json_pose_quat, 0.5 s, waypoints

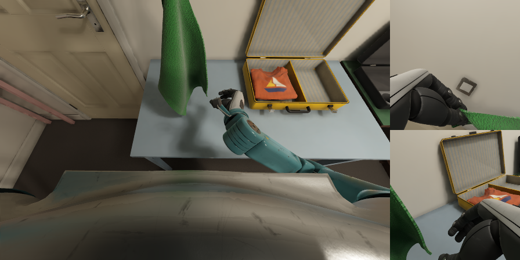R 433 -79 163, 59 52 -61, 66 -75 0, 32, tips 15 23 124, 21 70 126, 4 71 125. L 494 58 493, 44 34 -83, -88 -2 -47, 0, tips 15 -40 126, 23 -53 127, 4 -49 126. Base. Head 1 66. Camera 130 0 553, 41 0 -91, 1 -100 0
{"right": {"position": [0.433, -0.079, 0.163], "rotation": [0.156, -0.842, -0.314, -0.411], "gripper": 0.032, "thumb": [0.015, 0.023, 0.124], "index": [0.021, 0.070, 0.126], "middle": [0.004, 0.071, 0.125]}, "left": {"position": [0.494, 0.058, 0.493], "rotation": [0.287, -0.713, 0.638, -0.050], "gripper": 0.000, "thumb": [0.015, -0.040, 0.126], "index": [0.023, -0.053, 0.127], "middle": [0.004, -0.049, 0.126]}, "base": [0.000, 0.000, 0.000], "head": [0.011, 1.151]}

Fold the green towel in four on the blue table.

{"right": {"position": [0.443, -0.051, 0.153], "rotation": [0.119, -0.866, -0.240, -0.423], "thumb": [0.015, 0.023, 0.125]}, "left": {"thumb": [0.016, -0.060, 0.119], "index": [0.020, -0.040, 0.121], "middle": [0.005, -0.043, 0.123]}}
